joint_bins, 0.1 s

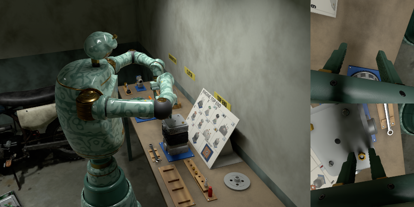R joints 91 7 -88 98 -132 113 133, 397 37 210, 0 -1 -100, -98 -18 0, 24. L joints 84 71 -81 131 -121 94 136, 370 251 207, 7 -20 -98, -97 -26 -1, 56. Torso joints 354. Base. Camera 380 -1330 976, -3 89 -45, 100 0 -6

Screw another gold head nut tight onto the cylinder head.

133 128 123 128 137 120 85 56 128 128 128 128 128 128 128 129 128 128 128 128
